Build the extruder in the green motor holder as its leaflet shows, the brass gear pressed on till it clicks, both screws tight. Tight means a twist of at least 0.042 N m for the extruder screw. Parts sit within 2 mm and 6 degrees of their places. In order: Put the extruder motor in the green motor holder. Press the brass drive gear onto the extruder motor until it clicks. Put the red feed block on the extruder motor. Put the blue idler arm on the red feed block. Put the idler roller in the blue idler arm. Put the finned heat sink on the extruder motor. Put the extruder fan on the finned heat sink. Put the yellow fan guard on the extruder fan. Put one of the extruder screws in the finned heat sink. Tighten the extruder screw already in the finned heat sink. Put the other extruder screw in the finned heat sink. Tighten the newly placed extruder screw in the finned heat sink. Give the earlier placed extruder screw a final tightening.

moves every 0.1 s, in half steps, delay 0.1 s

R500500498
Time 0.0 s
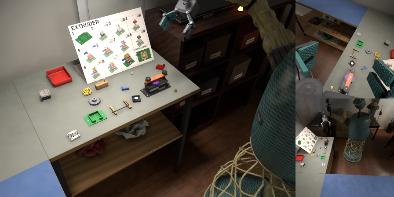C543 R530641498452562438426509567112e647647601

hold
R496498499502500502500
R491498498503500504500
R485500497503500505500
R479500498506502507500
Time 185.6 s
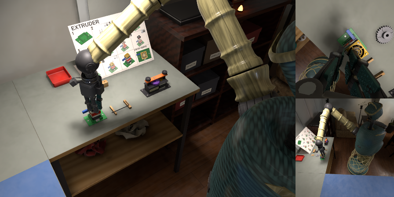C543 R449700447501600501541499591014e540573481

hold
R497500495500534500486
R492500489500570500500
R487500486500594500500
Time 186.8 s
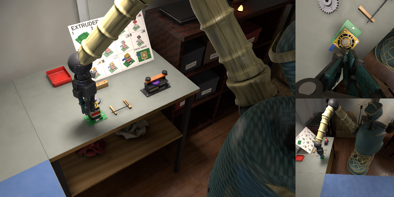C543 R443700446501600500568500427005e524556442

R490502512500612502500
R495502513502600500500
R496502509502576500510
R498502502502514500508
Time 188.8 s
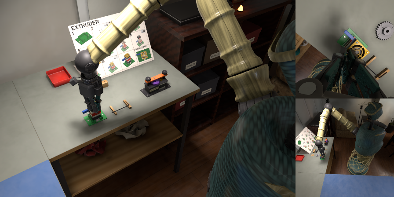C543 R448701447501600500562499578006e538571478

R487498488500608500500
R486500491500616500500
R485500495500616500500
R483500497500614500500
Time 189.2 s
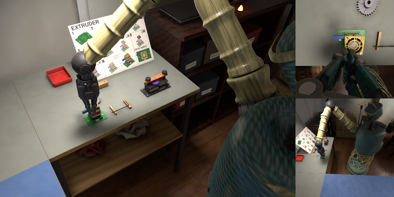C543 R446700445501600500599499516006e533564465

R484500501500614502500
R484502503502616502500
R485502507500616502500
R488502509500616502500
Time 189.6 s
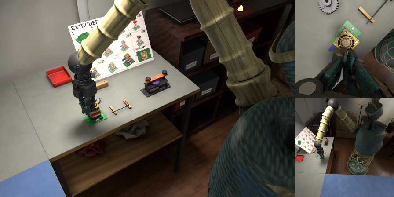C543 R443700446501600501576499435006e525557446

R490502512500612502500
R494504511500600500500
R496504509500578500510
R498502502500516502508
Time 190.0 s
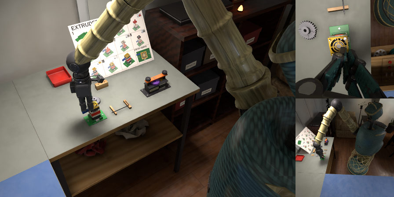C543 R441700449501600501502501400010e518554426

R501500494500450502500
R506500489500408500500
R508500488500390500500
R510500488500384500500
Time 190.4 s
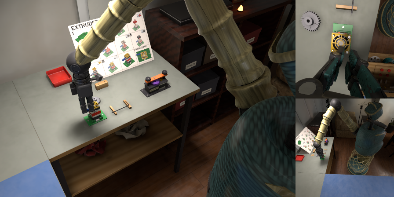C543 R442700447501600501546501411014e521554433

R512500489500384500500
R513498493500384498500
R515498495500384498500
R516500499500386500500
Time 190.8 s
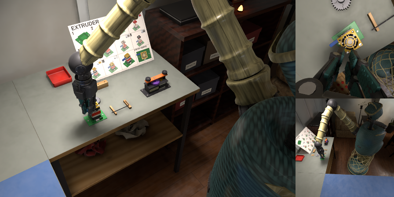C543 R445700445501600501599499490014e529560457

R515500503498386500500
R515500505500386500500
R514502507500388500500
R510500508500400500500
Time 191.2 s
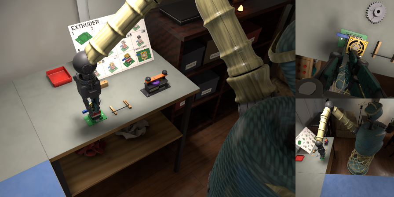C543 R448700446500600501579499561014e535566471

R506500509500418500500
R503500504500452500500
R502500500500484498500
hold
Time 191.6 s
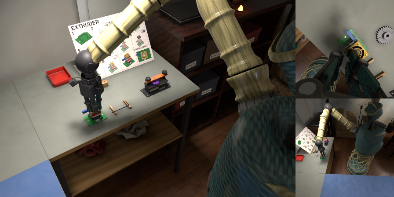C543 R449700447501600501540499591014e539574482

hold
R497500495500534500486e495488485
R494500491500570500500
R491500486500594500500
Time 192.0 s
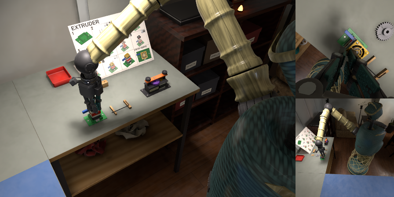C543 R448701447501600500562499578006e538572478

R489500488500608500500
R486500491500616500500
R485500495500616500500
R485500497500614500500
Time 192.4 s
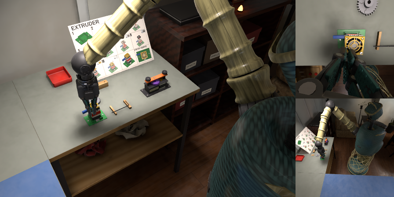C543 R446700445501600500600499505006e531562461

R484500499500614502500
R484502503502616502500
R485502507500616502500
R488502509500616502500
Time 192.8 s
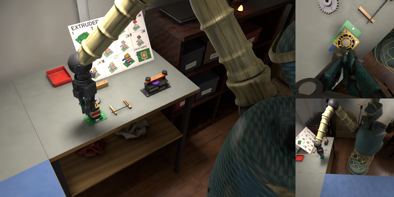C543 R443700446501600501576500435006e525557447

R492502512500612502500
R494502511500600500500
R496502509500578500510
R498502500500516502508
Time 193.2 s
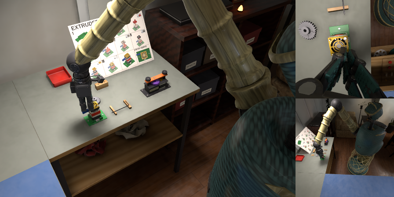C543 R442700449501600501502501400006e518554427

R500500492500450502500
R504500489500408500500
R506500489500390500500
R510500488500384500500
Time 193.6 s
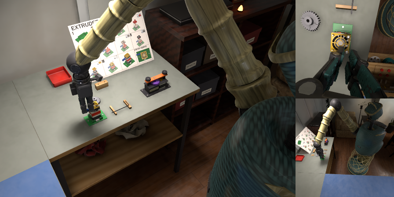C543 R442700447501600501546501411014e521554433

R512498489500384498500
R515498493500384498500
R515500495498386500500
R516500499498386500500
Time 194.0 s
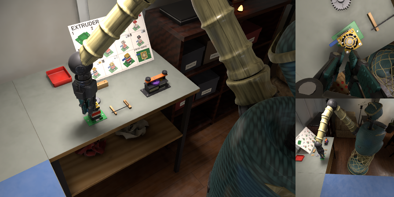C543 R445700445501600501599499489014e530560457

R515500503500386500500
R513500505500386500500
R514500507500388500500
R512500508500400500500
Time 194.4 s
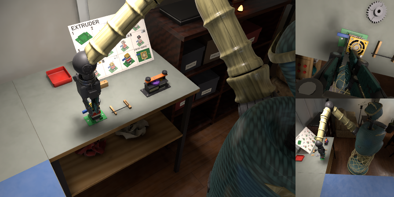C543 R448700446501600501573499569014e537569476

R508500507500424500486
R500500500500486500500
R494500493500550500500e486482474
R489500488500590500500
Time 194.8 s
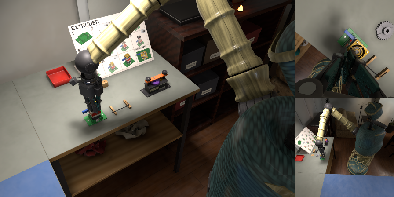C543 R448700447501600501562499578006e538572479

R487500488500608500500
R486502491500616500500
R485502495500616500500
R485502499500614500500
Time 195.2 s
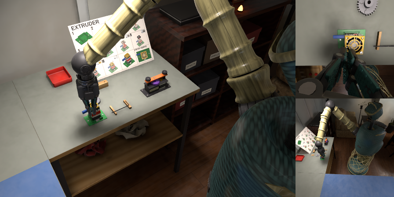C543 R446700445501600501600499505005e531562462

R484502501500614500500
R485502505500616500500
R487504507500616500500
R490504510500614502500
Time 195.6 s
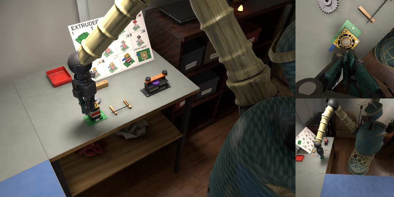C543 R443700446501600500568499427005e524556443

R492504512502612502500
R494504511502600500500
R498504509500576500510
R500502500500514500508
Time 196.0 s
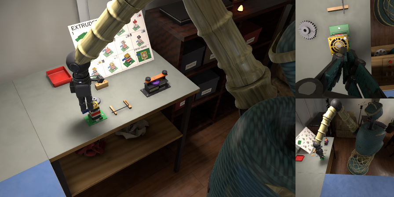C543 R441700449501600501507501400005e519554430

R503502493500450500500
R504502489500408500500
R507500486500390500500
R510500488500384500500
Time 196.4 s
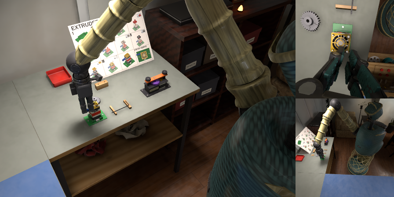C543 R442700447501600501546500411014e521555435

R512498489500384500500
R513498493498384500500
R516500497498384500500
R516500499500386500500
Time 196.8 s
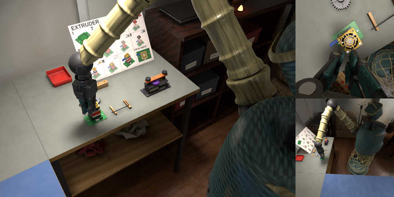C543 R444700445501600501598499479014e528559453

R515500501500386500500
R513500505500386500500
R514502509500388500500
R512502510500400500500
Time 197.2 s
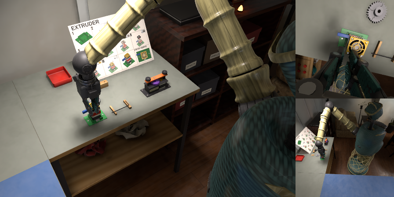C543 R447700446501600501580499561014e535567472

R508500509500418500500
R503500504500452500500
R500500500
R500500498500498500500
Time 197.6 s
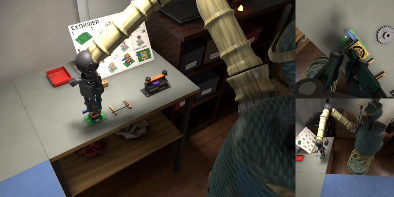C543 R449700447500600501541499591014e540575483

hold
hold
hold
R497500496500534498486
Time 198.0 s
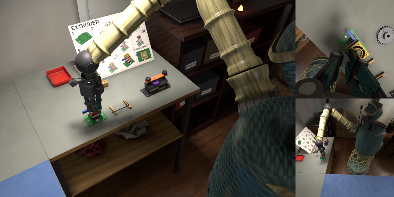C543 R449701447500600500541499591014e540575483

R496500493500570498500e484474462
R492502489500594500500e478462445
R489500488500608500500e473454430
R486500491500614500500e467454421
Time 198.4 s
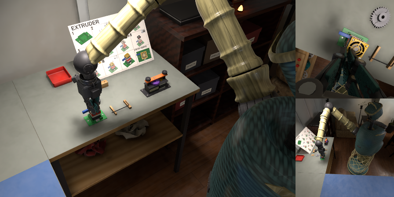C543 R448701446501600500582499557006e537570476

R484502493500616500500e468458417
R485502497500616500500e467462413
R484502501502616500500e465466411
R484502503500616500500e466472413
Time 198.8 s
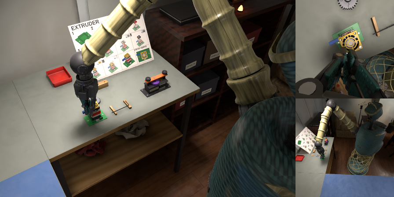C543 R444700446501600500593499463006e528559454

R487502507500614502500e467476413
R489504508500614502500e470482414
R492504512500614500500e469488419
R494504511500602500500e472492426
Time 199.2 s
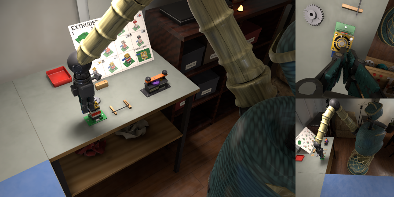C543 R442700448501600500532500405006e521555435

R496504509500578502510e480496445
R498502500500514502508e496500489
R500500492500450500500
R504500489500408500500
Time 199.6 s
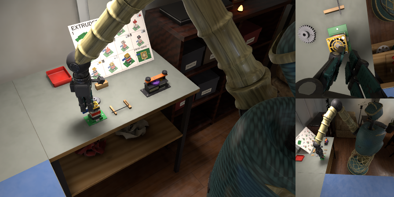C543 R442700448501600501518501402014e520554432

R508500488500390500500
R510500488500384500500
R510500490500384500500
R513498493500386500500
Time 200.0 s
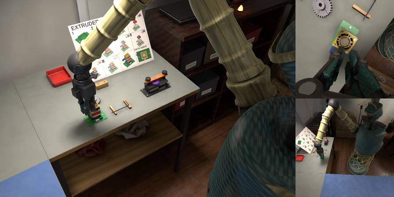C543 R443700446501600501580500439014e525556445

R517498494500386500500
R516500499500384500500
R515500503500386498500
R513502505500386498500
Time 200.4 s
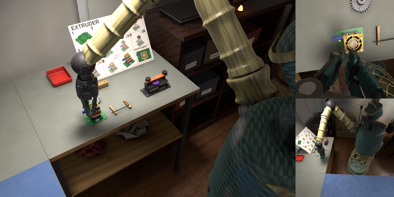C543 R447700445501600501595499532014e534565468

R514502507500388500500
R512502510500400500500
R506500509500424500486
R500500500500486500500e505514515
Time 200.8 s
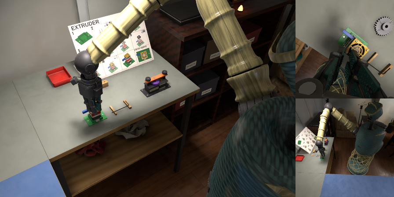C543 R449701447501600501554499584014e538572480

R494500493498550500500
R492502489498590500500
R487502488500610500500
R486502491500616498500
